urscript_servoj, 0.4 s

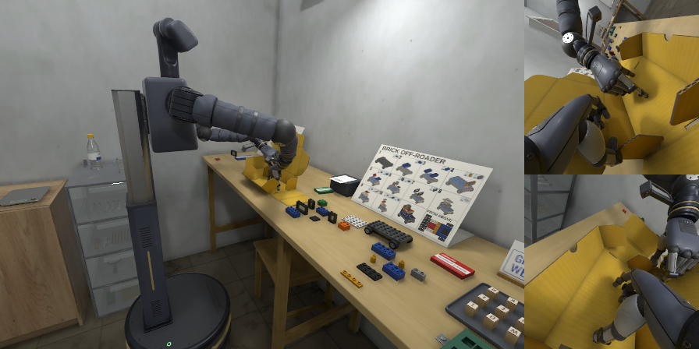R joints 76 27 -108 78 116 -37 -58, 519 -35 15, 1 1 -100, 0 100 1, 62, tips 16 -6 124, 15 97 124, 6 44 74, -10 40 66, -21 39 59. L joints 43 34 -55 87 80 -45 -65, 587 73 72, 42 -16 -89, -3 98 -19, 22, tips 15 -21 106, 17 -73 108, 6 -44 74, -10 -40 66, -22 -39 60. Torso joints 808. Base. Camera -93 -1082 477, 44 84 -32, 89 -45 3
servoj([1.3184, 0.4673, -1.8829, 1.3610, 2.0271, -0.6417, -1.0129]) # right
rq_move(92) # right
set_thumb([0.016, -0.006, 0.124]) # right
set_index([0.015, 0.097, 0.124]) # right
set_middle([0.006, 0.044, 0.074]) # right
set_ring([-0.010, 0.040, 0.066]) # right
set_little([-0.021, 0.039, 0.059]) # right
servoj([0.7576, 0.5947, -0.9525, 1.5199, 1.3932, -0.7808, -1.1304]) # left
rq_move(197) # left
set_thumb([0.015, -0.021, 0.106]) # left
set_index([0.017, -0.073, 0.108]) # left
set_middle([0.006, -0.044, 0.074]) # left
set_ring([-0.010, -0.040, 0.066]) # left
set_little([-0.022, -0.039, 0.060]) # left
set_torso([0.808])
set_base([0.000, 0.000, 0.0000])

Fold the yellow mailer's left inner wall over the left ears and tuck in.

servoj([1.3188, 0.4848, -1.8746, 1.3773, 2.0239, -0.6556, -1.0122]) # right
rq_move(155) # right
set_thumb([0.015, 0.011, 0.125]) # right
set_index([0.016, 0.081, 0.126]) # right
servoj([0.7082, 0.6167, -0.9694, 1.5630, 1.3809, -0.7529, -1.1896]) # left
rq_move(194) # left
set_thumb([0.020, -0.021, 0.106]) # left
set_index([0.017, -0.072, 0.108]) # left
set_middle([0.006, -0.044, 0.075]) # left
set_little([-0.021, -0.039, 0.059]) # left
set_torso([0.807])
set_base([0.000, 0.000, 0.0001])
